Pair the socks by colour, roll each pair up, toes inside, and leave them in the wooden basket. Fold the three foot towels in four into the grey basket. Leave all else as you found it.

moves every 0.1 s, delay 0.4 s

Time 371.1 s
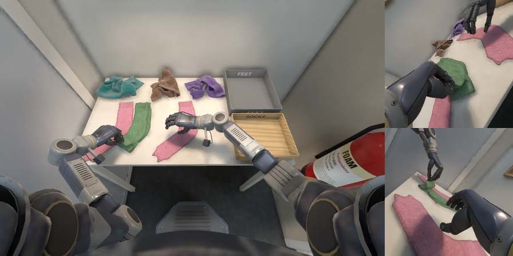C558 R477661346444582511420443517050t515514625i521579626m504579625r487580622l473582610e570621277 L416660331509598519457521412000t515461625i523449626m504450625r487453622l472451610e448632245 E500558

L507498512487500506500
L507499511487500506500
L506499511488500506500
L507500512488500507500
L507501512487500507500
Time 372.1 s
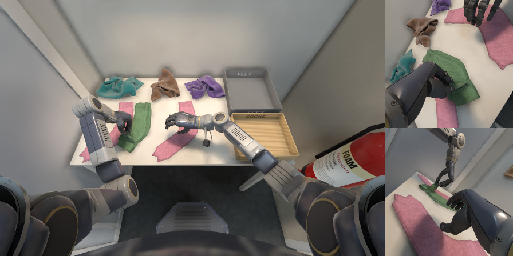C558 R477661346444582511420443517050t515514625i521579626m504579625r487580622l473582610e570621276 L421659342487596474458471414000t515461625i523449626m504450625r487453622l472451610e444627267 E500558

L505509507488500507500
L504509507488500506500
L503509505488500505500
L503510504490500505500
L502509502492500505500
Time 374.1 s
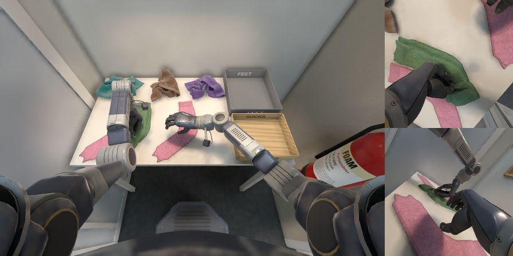C558 R477661346444582511420443517050t515514625i521579626m504579625r487580622l473582610e570621276 L424669346468569435470427438000t515461625i523449626m504450625r487453622l472451610e442614290 E500558

L498500494499500500500
L498499496
hold
hold
hold
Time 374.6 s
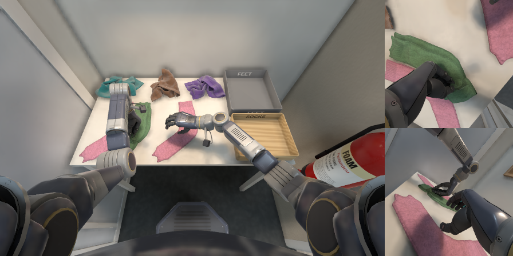C558 R477661346444582511420443517050t515514625i521579626m504579625r487580622l473582610e570621276 L422670342468568434470427438000t515461625i523449626m504450625r487453622l472451610e442617286 E500558

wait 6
L501499499501500500500
Lt501490497i498506498m500500499r500497500l499497500
L500498498501500500500t501499499i499497500m500493500r500490501l498490501
L500498498502500499500t500506499i499489500m500489500r499484502l500486500
L500498498t501508500i499486501m500489501r500489500
L500498499i499491500r501494499l501494499
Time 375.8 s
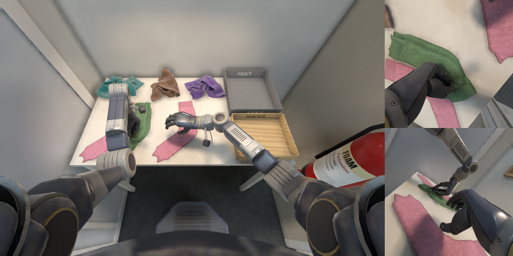C558 R477661346444582511420443517050t515514625i521579626m504579625r487580622l473582610e570621276 L422669342468568434470427438000t515461625i523449626m504450625r487453622l472451610e442617286 E500558

L500499499501500500500i500498499r501498499l501497499
Li500501499
L501499499l500499500
hold
hold
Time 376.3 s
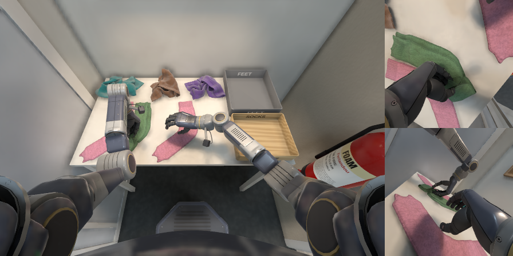C558 R477661346444582511420443517050t515514625i521579626m504579625r487580622l473582610e570621276 L422669342469570436469429437015t515468624i521437626m504438625r487438622l472437609e442618285 E500558

hold
L502497503502500499500t500508500i500492500m500492500r500492500l500492500
L504494507505500497500t500514500i500486500m500486500r500490500l500487500
L505492509508500496500r500490500l500487500e505501500
L504490507510500495500i500493500r500492500
L503487504512500494500
L502485501513500494500
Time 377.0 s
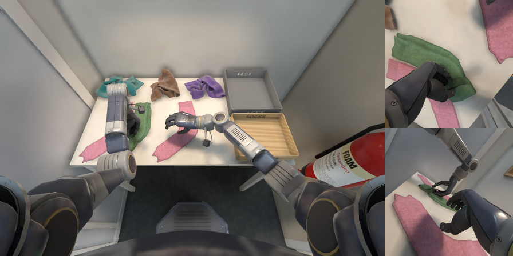C558 R477661346444582511420443517050t515514625i521579626m504579625r487580622l473582610e570621276 L422668343469571437469430436020t515471625i521436625m504435626r488435622l472433609e442618285 E500558

L500485499513500494500
L500487498513500493500
L499490497514500493500
L498492495514500493500
L497493492513500493500
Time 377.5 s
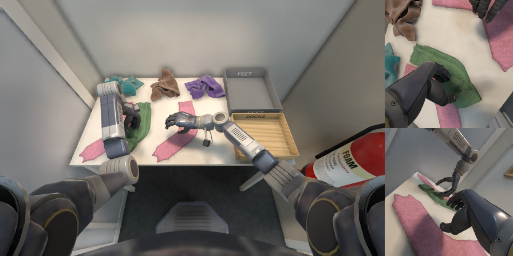C558 R477660345444582511420443517050t515514625i521579626m504579625r487580622l473582610e570621276 L424664347476584451464445425044t515483625i521423625m504423626r488423622l472421609e444621280 E500558

L496494490513500493500
L495495487513500493500
L493496485513500494500
L492497484513500494500
L493498484512500494500
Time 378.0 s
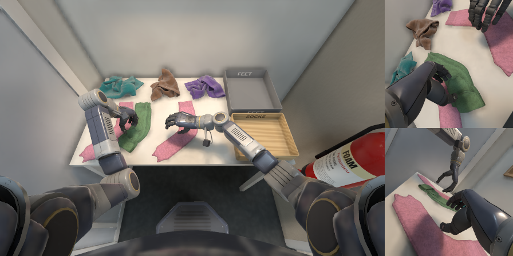C558 R477660346444582511420443517050t515514625i521579626m504579625r487580622l473582610e570621276 L424658346489597477458474413044t515483625i521423625m504423626r488423622l472421609e445626270 E500558

L494499486509500495500
L495499489506500497500
L498500494503500498500
L500500497
hold
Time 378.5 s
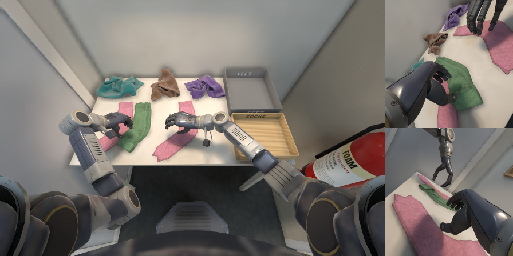C558 R477660346444582511420443517050t515514625i521579626m504579625r487580622l473582610e570621276 L421656340501600502456502410044t515483625i521423625m504423626r488423622l472421609e446630257 E500558

hold
L502500503498501502500t500495500i500504500m500505500r500505500l500504500
L504501506495501503500t500494500i500505500l500505500
L505502508492502504500t500494500m500505500r500506500l500505500
L506504510490503506500t500499500i500500501m500501500l500504500
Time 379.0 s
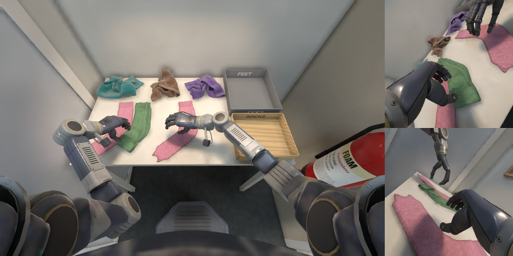C558 R477660346444582511420443517050t515514625i521579626m504579625r487580622l473582610e570621276 L419656337504600507457508410044t515483625i521423625m504423626r488423622l472421609e447631253 E500558

L506506510489504507500t500495499i500502500m500502499
L506508508488504506500t500499500i500503500m500502500
L504510505488503507500t500497499i500503499
L503512503488502507500t500501500i500501500m500499500
L501513501489501507500m499500500
